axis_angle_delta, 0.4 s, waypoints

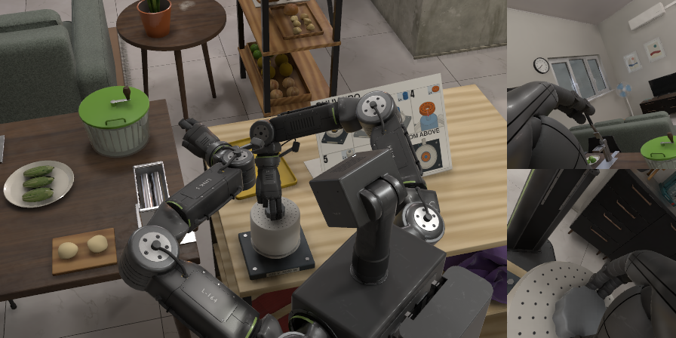R 471 -222 171, 1 -1 -100, -70 71 -1, 43, tips 12 12 104, 20 68 105, 5 68 105, -8 35 47, -18 35 43. L 575 -81 441, 65 -37 -67, -75 -15 -64, 76, tips 13 5 104, 20 -84 105, 5 -83 105, -8 -33 56, -18 -33 50. Base. Camera -342 722 1412, 51 -55 -66, -75 -66 -3

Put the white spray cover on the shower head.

right position: -0.1 0.1 -1.1; gripper: 2.9; thumb: 0.4 4.0 -1.4; index: -0.2 -2.3 -0.5; middle: 0.0 -2.1 -0.6; ring: 0.0 -0.1 0.1; little: 0.0 0.0 0.0
left position: 0.0 0.0 0.0; gripper: 7.6; thumb: 0.0 0.0 0.0; index: 0.0 0.0 0.0; middle: 0.0 0.0 0.0; ring: 0.0 0.0 0.0; little: 0.1 0.0 -0.1
base: 0.0 0.0 0.0
